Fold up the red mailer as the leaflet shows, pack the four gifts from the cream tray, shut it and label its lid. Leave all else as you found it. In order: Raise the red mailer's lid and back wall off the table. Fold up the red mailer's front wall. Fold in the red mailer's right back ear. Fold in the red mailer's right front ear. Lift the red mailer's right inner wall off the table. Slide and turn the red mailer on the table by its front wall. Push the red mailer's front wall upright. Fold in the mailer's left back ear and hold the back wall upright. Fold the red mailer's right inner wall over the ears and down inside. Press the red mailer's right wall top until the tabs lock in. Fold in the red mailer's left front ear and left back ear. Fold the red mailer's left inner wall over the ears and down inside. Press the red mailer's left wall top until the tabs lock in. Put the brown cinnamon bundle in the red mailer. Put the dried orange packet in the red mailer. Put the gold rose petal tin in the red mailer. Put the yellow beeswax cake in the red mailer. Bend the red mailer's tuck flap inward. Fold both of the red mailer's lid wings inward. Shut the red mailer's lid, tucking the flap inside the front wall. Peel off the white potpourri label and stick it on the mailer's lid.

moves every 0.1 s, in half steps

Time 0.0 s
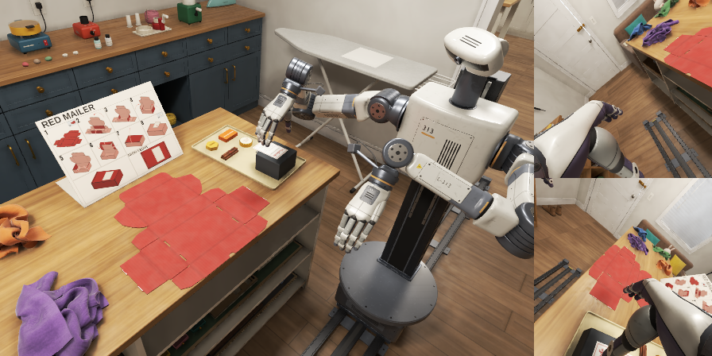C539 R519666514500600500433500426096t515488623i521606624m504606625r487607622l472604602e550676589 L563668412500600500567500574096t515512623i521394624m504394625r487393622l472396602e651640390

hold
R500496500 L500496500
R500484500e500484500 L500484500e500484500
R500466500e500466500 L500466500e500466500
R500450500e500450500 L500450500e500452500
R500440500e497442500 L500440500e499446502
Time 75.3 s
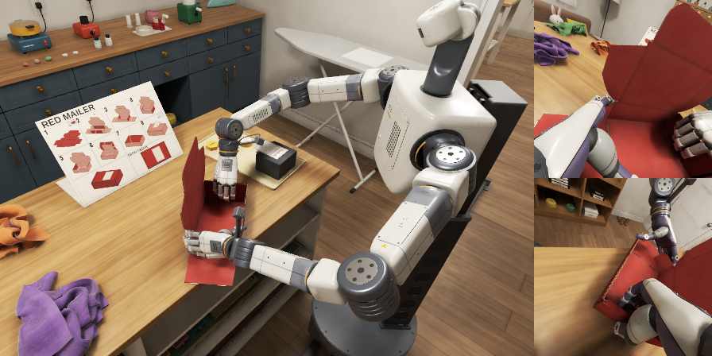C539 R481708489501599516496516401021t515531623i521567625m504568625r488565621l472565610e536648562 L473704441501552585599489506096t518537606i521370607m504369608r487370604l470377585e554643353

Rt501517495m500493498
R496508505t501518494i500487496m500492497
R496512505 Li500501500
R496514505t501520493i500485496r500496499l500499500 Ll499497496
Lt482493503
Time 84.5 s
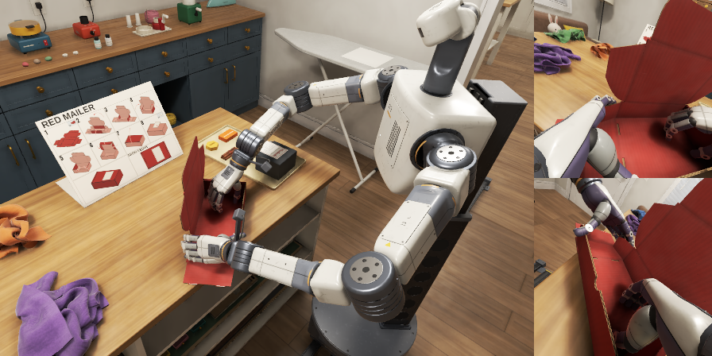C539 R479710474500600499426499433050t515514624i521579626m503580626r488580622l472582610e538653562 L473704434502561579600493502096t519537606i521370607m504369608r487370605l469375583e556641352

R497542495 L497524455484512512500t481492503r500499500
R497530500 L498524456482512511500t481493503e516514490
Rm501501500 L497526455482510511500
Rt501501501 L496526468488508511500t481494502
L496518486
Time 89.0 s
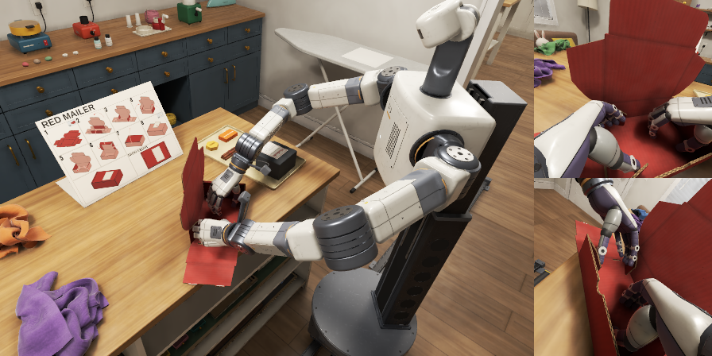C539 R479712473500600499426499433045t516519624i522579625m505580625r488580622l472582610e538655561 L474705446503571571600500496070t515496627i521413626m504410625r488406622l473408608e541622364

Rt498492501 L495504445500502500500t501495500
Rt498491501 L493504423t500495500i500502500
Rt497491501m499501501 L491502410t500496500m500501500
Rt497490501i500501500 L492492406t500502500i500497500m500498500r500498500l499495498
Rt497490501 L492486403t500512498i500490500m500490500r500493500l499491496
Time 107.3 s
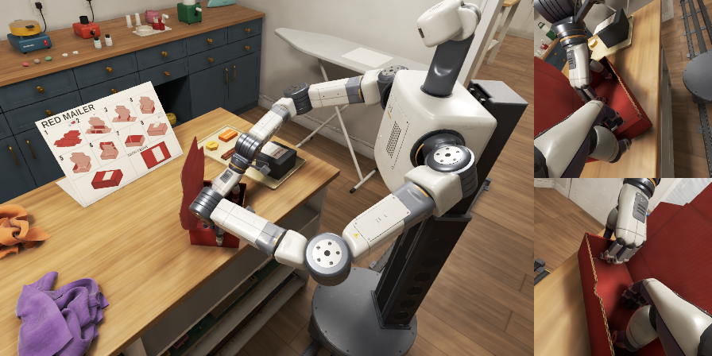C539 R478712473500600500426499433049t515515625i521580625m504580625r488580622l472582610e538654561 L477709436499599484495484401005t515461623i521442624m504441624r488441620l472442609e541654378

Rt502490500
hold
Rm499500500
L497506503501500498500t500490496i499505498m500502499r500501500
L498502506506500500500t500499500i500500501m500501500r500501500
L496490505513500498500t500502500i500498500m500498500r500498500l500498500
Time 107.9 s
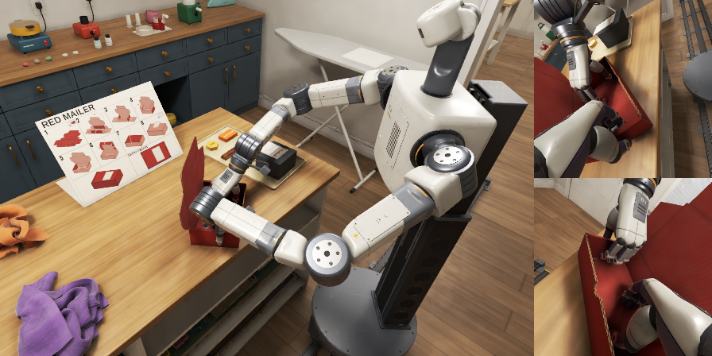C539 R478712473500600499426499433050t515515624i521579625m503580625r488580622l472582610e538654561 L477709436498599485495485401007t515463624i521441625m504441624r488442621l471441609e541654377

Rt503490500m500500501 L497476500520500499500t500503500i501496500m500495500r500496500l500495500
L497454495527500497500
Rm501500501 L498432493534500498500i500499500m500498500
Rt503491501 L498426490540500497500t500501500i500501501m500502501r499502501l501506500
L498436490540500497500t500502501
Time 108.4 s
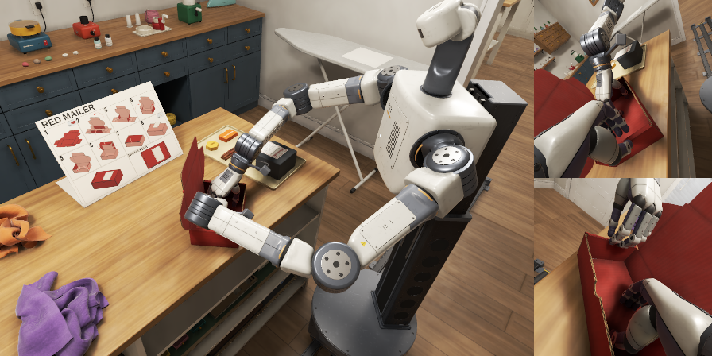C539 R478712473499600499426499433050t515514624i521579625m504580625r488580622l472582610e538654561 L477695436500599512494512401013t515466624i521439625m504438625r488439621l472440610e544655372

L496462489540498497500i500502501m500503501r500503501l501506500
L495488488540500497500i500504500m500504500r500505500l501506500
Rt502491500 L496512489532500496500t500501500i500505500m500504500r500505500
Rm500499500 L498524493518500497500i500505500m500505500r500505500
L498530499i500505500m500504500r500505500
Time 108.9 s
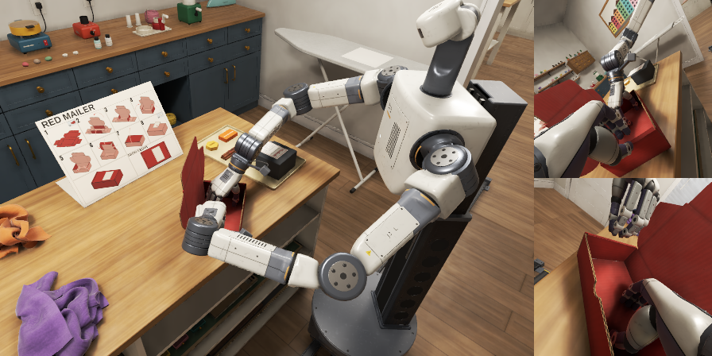C539 R478712473499600499426499433050t515514624i521579625m504579625r488580622l472582610e538654561 L477693434502593536495536407010t515468624i521444626m504444625r487445622l473447610e548660371

Rt502492501 L499528502i500505500m500505500r500504500
L497526503i500505500m500505500r500503500e500502503
L497526503t500495499i499502499m500501500
L497526500t501484496i499507497m501502499
L497536497t503473490i499512494m501505497
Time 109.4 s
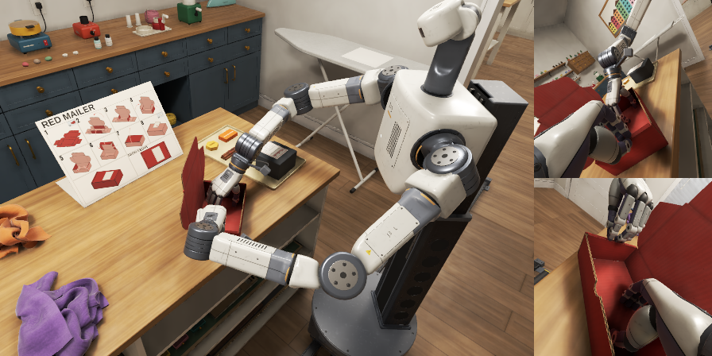C539 R478712473499600499426499433049t515516624i521580625m504579625r488580622l472582610e538654561 L477697435501593537495537407000t515461623i521451624m504448624r487449622l473447610e548661372

Rt502491500 L497538497t504471487i499515493m501507497
hold
Lr500504500l500503500
Rt502490501 Lt504478489
Rt502490501
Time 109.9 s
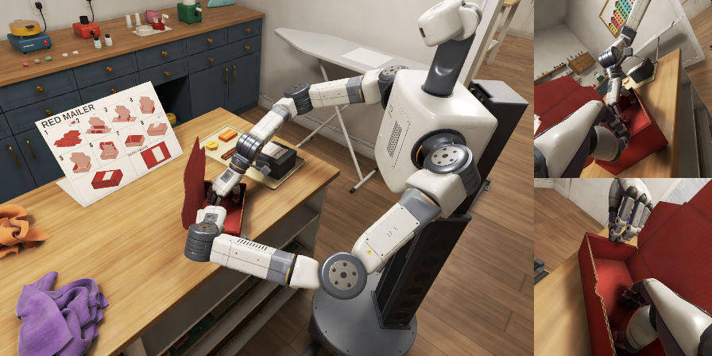C539 R478712473499600499426499433048t515516624i521580625m504579625r488580622l472582610e538654561 L477697435500593538495537407000t514457621i518449625m504447624r487452622l473450610e548661372

hold
Rt502489501
R502520504m499500500 L497528497493500496500
R502482504 L500494497483500496500
R500440506t502489500 L501460496471496496500
R496402507t500498500e490452521 L508448494476482495500m500508498r500497500l500498500
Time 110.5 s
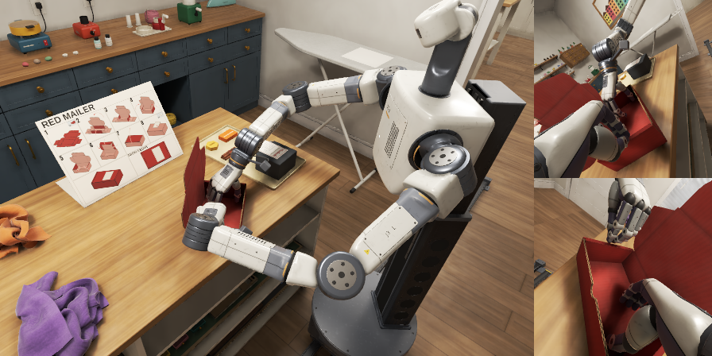C539 R478705474500600500426500433058t517506625i521580625m503579625r488580622l472582610e538652562 L476693434501597526497526404000t513456621i518449625m505449624r487453622l473450610e547659370

R501394517t499496499i500510500m501510500r500510500l500507500e492446525 L519454487485468493500t505478489i501518492m500507497l500497500
R504424541502498501500t498486499i500521500m501520500r500519500l500519495e504458535 L527478484492462491500m500508497r500497500
R501464538502496501500t499486500m501520500r500519500e511478533 L518490489497474495500t505477489
Rr500513499
R497504503t500498500r500505499
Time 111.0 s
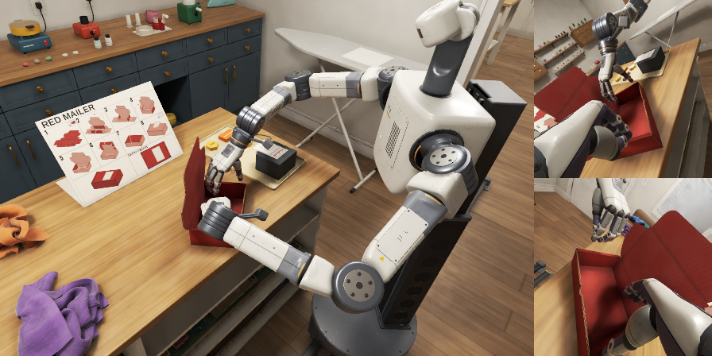C539 R479692480499600500427499432093t515492624i521600625m504600626r488601622l472599605e538644569 L480689432501598521518521404000t514454621i522451625m504450624r487449622l473447610e553656361

Li497515493
Lt503487494i498510496m501505498
Lt502495498i499506498m500503499
R499496513 L504496498498496499500t501503500i500502499m500501500
R501490530502498501500 L510492495498488496500t500505501i499500500m499500500
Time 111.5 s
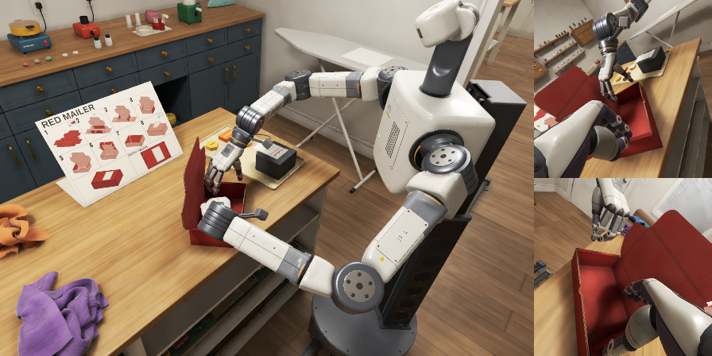C539 R478692482499600500427499431092t515493624i521600625m504601626r488601621l472599605e539644569 L481688431501598521519520404000t514458622i522450625m504450625r487449622l473447610e553656361

R501490559503496503500 L519490490497478495500
R502494589503492503500 L523488488497468492500
R499498611502492504500 L526488485495462490500t501499500i500502500m501501500
R497498616503490505500 L524488484495460490500t502487495i499508497m501504498
R497500616503490505500 L524490484494460492500t504476488i498514493m501507496
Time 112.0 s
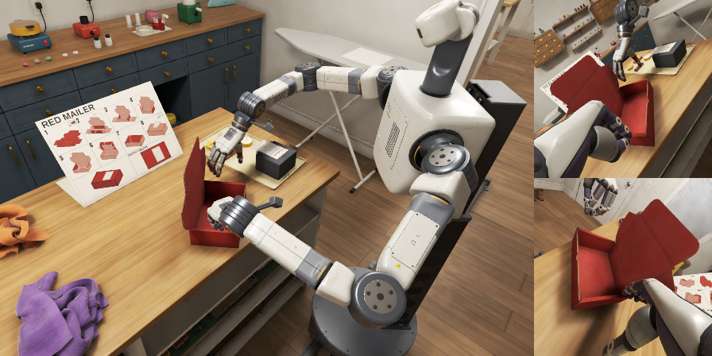C539 R478690505495600503432498427093t515493624i521600625m504601626r488601621l472599605e548641583 L486685428502598518547515413000t513458622i522452625m504451625r487449622l473447610e560653353

R497502616505490504500e555482559 L523490483495460490500t503478489i498512494
R497506614503492503500e553482552 L524490484495460490500t503488495i498505497m501503498
R495508615503492503500e553486546 L524488484495460490500t502499500i498497501m501501500
R497514614503492503500e547490538 L523488486495460490500t501507502i499495502m500500501
R495518615502494504500 L522488484495460490500t501506502m500501500
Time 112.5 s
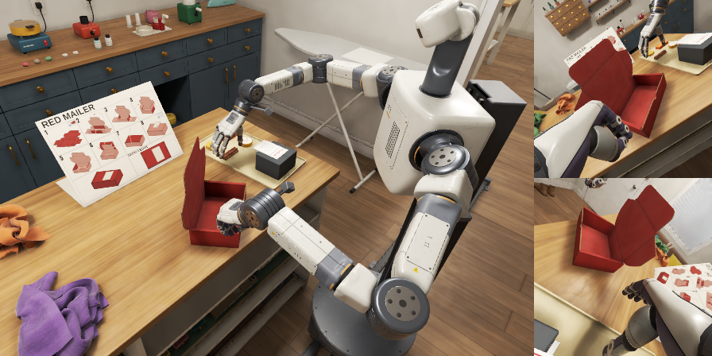C539 R477692533492600505438498422093t515493624i521600625m504601626r488601621l472599605e561638595 L492682424504599515574507434000t513456621i522451625m504449626r487449622l473447610e567649346

R494520614502494504500 L524488484494460489500t501505501
R495520612503492503500 L524488484494460489500i500499500
R496514584503494503500 L518492489495470493500
R499508541
Lt500499501i500501500
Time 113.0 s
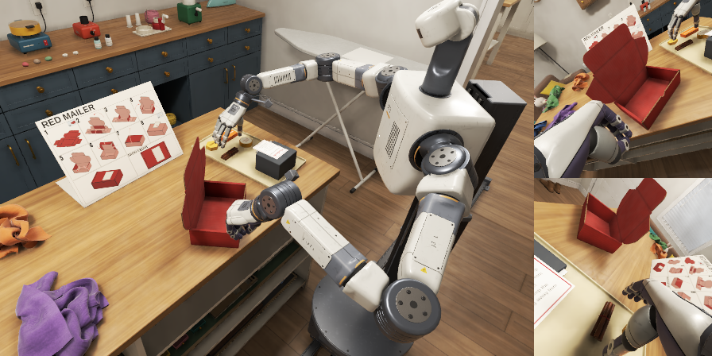C539 R476695553489599505441498419093t515493624i521600625m504601626r488601621l472599605e569638600 L497680421506599512588500453000t514460622i523450625m504450625r487449622l473447610e570646343

Lt501487496i499508497m500504498
Lt503477490i498514494m501507496
Lt503479490
Lt501490496i497505498m500504498
R501498498 L503498500t500501500i497498501m499503499
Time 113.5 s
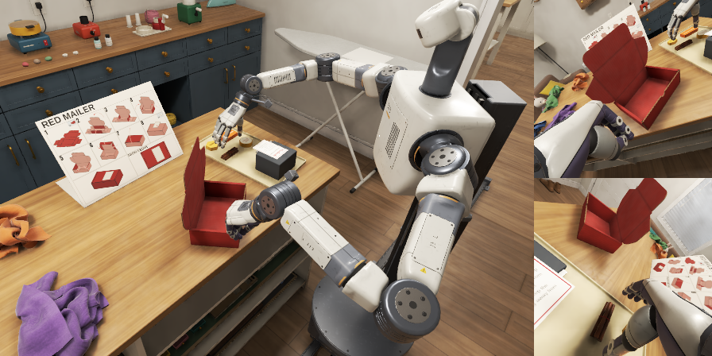C539 R476695553489599506441498419093t515493624i521600625m504601626r488601621l472599605e569638600 L496680421506599512588500452000t514453620i525454624m504450625r487449622l473447610e570646343

R503498497 Lt499507502i497495502m499501500
R503498500 Li499497501
hold
hold
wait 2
Rt500499500i500501500r500497500 Li500501500
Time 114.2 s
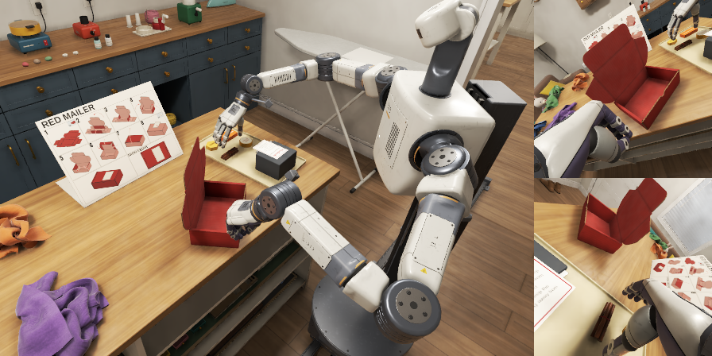C539 R477695552489599506441498419093t515493624i521600625m504601626r488601621l472599605e569638600 L497680421506599512588500452000t513459622i523450626m504450626r487449622l473447610e570646343

Rt500497500i501503500m501502500r499479498l501489504 Lt499500501i499501500
Rt500496499i502504499m501504500r501446478l504460500
Rt500496499i502504499m502505500r502444453l507441477
Rr502463449l505453453
Rr501490465
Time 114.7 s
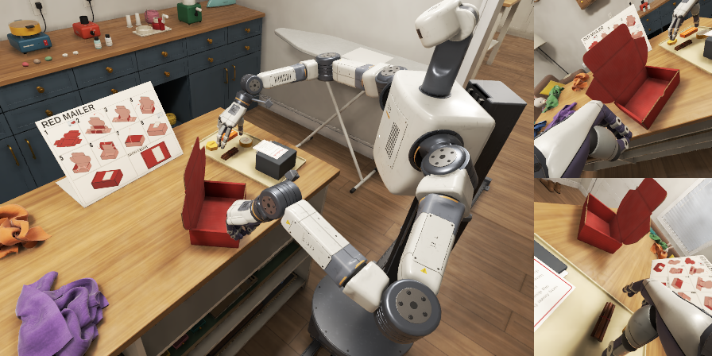C539 R477695552489599506441498419096t515488623i523606624m506606626r489540573l479537575e569638600 L497680421506599512588500452000t512459623i522451625m503450626r487449622l473447610e570646343

Rl500499478
Rl500502493
Rr501500499l500501496 Li500497501
Lt500508502i501493502m500496501r500501499
Lt499523504i503471504m500480504r502511488l503505496
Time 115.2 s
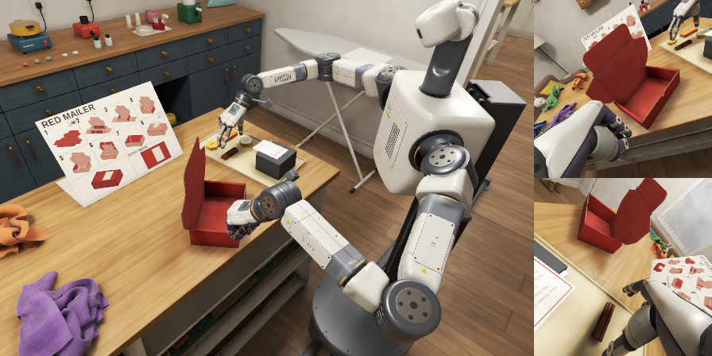C539 R477695552489599506441498419096t515488623i523606624m506606626r490540566l478539561e569638600 L497680421506599512588500452000t513462624i522447627m503448626r487450621l473447610e570646343

Rl501500499 Lt496542502i503455501m501460503r504517467l509516481
Lt501544499i501456498m502451499r503510453l508517462
Lt502533496m503465496r501499460l503506459
Lt504517497i499486497r499495480l499497471
Lt502507498i500491497m501493498r499498494l498496487
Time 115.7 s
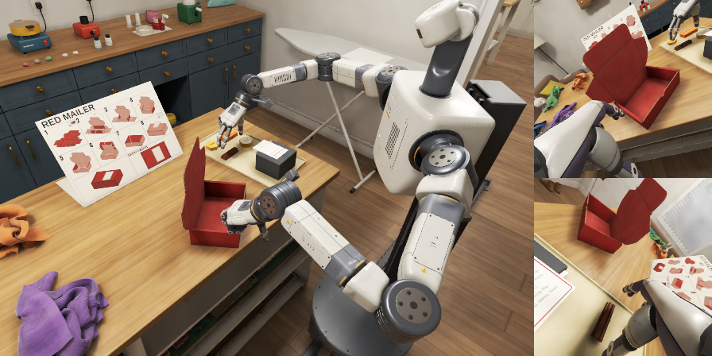C539 R477695552489599506441498419096t515488623i523606624m506606626r490540566l479539560e569638600 L497680421506599512588500452096t513510623i524400626m506397626r491461570l480462565e570646343

Li500494498r499500498
Lr499499497l500500498
hold
Lt501500500l500500499
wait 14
R500540500t500505501i501495501m500495499 Lt500490502i500508501m500505500
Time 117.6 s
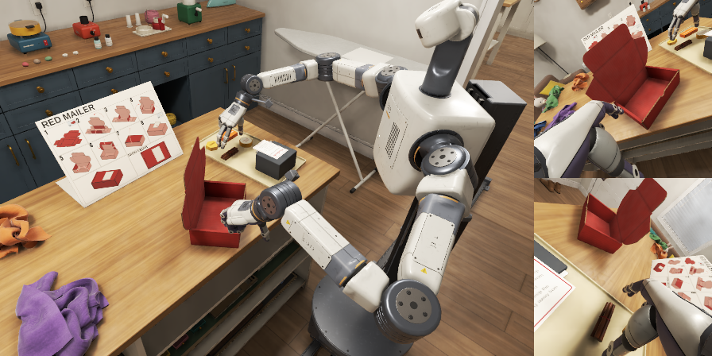C539 R477695552489599506441498419096t515488623i523606624m506606626r490540566l479539560e569638600 L497680421506599512588500452096t515512623i524394624m506394625r490460566l479461560e570646343

R500576500
R500582500t500504501m500496500 Lt500491501i500507501
R499552502500502500500t500507502i500497501l500500499 Lt500495500i500505500m500505500
R500526500t500506500i500495500m500494500 Lt500496500i500505500m500505500
R501510498t500505500m500495500 Lt500495500i500505500
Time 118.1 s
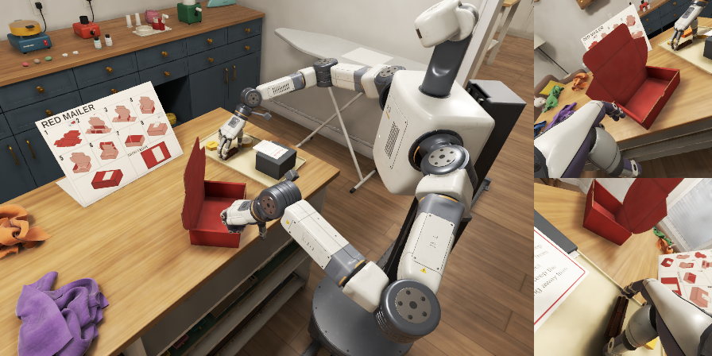C539 R477709553490599505440498420088t515497625i524599626m506600625r490540566l479539559e568643598 L497680421506599512588500452082t515501624i524405625m506402625r490460566l479461560e570646343

Rm500495500 Lt500495500i500505500m500505500
Rt500503500i500496500m500494501 Lt500495500i500505500m500505500
Rt500504500i500495500m500495500 Lt500495500i500505500m500505500
Rt500504500i500495500m500495500 Lt500495500i500505500m500505500
Rt500499500i500495500m500501500 Lt500496500i500505500m500505500
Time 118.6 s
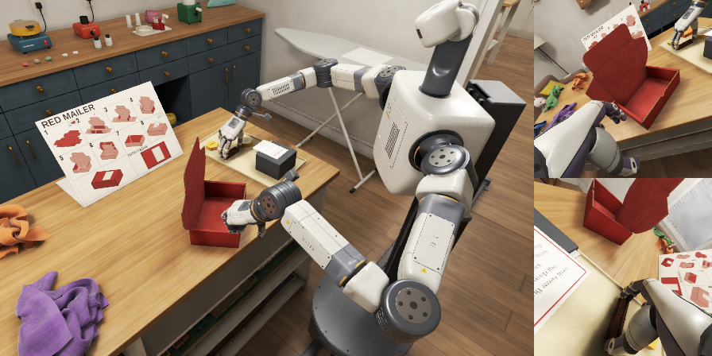C539 R477709552489599506440498420077t515500624i524592625m506593625r490540566l479539559e568643598 L497680421506599512588500452067t515493624i524413625m506409625r490460566l479461560e570646343

Rt500503500i500499500m500499500 Lt500496500i500505500m500505500
Rt500508501i499498501m500497500r500500498l500500499 Lt500496500i500505500m500505500
Rt500514501i499497501m500494500r500500497l500500497 Lt500496500i500505500m500505500
Ri499495501l501500497 Lt500496500i500505500m500505500
Ri500494500r500500497 Lt500496500i500505500m500505500
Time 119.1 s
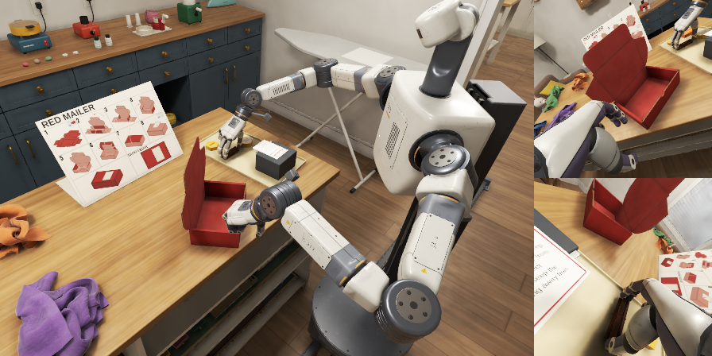C539 R477709552489599506440498420075t515502625i524592626m506593626r490540563l479539557e568643598 L497680421506599512588500452054t515488624i524421625m506417625r490460566l479461560e570646343

Rm500493499r500500497l501501498 Lt500496500i500505500m500505500
Rl500500498 Lt500496500i500505500m500505500
Ri499496500r500500497l500500498 Lt500496500i500505500m500505500
Rr500500497l500500498 Lt500496500i500505500m500505500
Lt500496500i500505500m500505500
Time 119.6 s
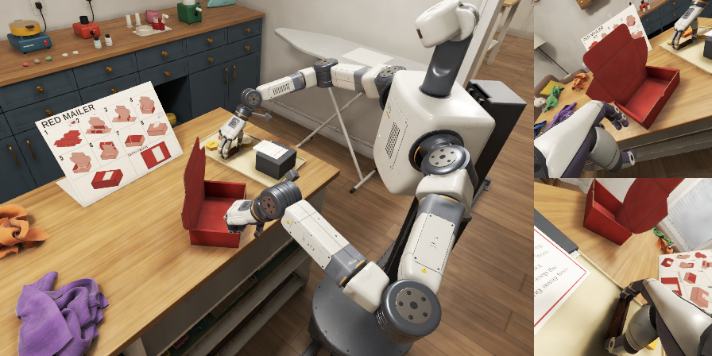C539 R477709552489599506440498420074t515502625i524590626m506592625r491540559l479539554e568643598 L497680421506599512588500452041t515482624i524428625m506424625r490460566l479461560e570646343

Lt500496500i500505500m500505500
Rr499501498l500501498 Lt500496500i500505500m500505500
Lt500496500i500505500m500505500
Lt500496500i500505500m500505500
R500486500502498501500 Lt500495500i500505500m500505500
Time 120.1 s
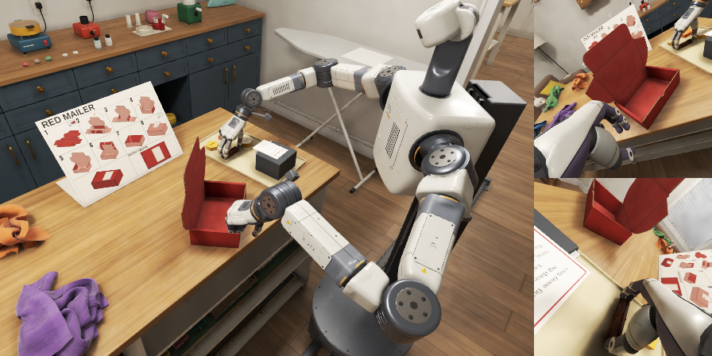C539 R477709552489599506440498420074t515502625i524590626m506592625r490541557l479540551e568643598 L497680421506599512588500452027t515476624i524436626m506432625r490460566l479461560e570646343

R500448497502494501500r500502499l500501499e499472507 Lt500495500i500505500m500505500
R500418484500488500500e496464507 Lt500495500i500506500m500505500
R503418457500482500500t500511500m501491500e486474498 Lt500495500i500506500m500505500
R506438429500474500500 Lt500495500i500506500m500505500
R506458407500470500500 L500500500t500495500i500506500m500505500
